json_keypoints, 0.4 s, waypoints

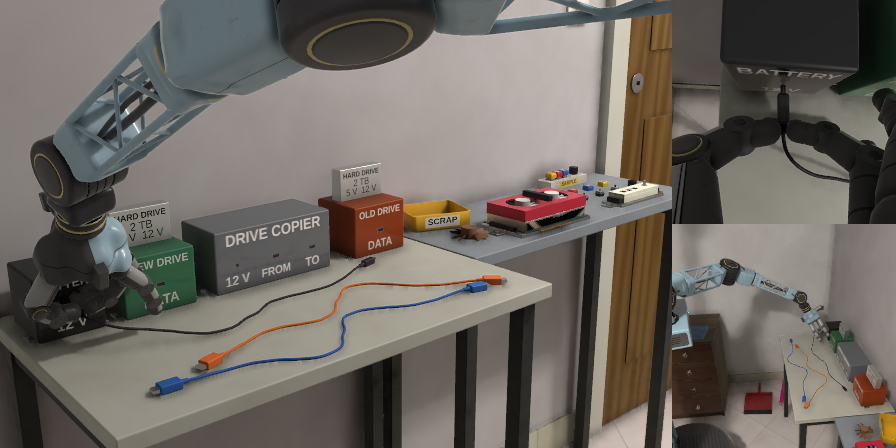R 972 232 829, 46 -25 -85, -28 -95 13, 4, tips 0 -15 159, 30 94 176, 0 12 161, -30 94 176. Camera 56 865 1242, 58 -77 -27, -80 -60 -2
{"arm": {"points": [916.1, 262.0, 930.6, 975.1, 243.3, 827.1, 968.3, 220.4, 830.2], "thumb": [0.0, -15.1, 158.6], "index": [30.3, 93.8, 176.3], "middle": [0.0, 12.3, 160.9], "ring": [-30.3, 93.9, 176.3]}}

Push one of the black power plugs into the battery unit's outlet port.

{"arm": {"points": [919.4, 261.5, 930.2, 978.0, 241.0, 827.0, 972.4, 222.0, 829.6], "thumb": [0.0, -4.1, 151.2], "index": [30.3, 94.1, 176.1], "middle": [0.0, -4.2, 150.9], "ring": [-30.3, 94.2, 176.1]}}
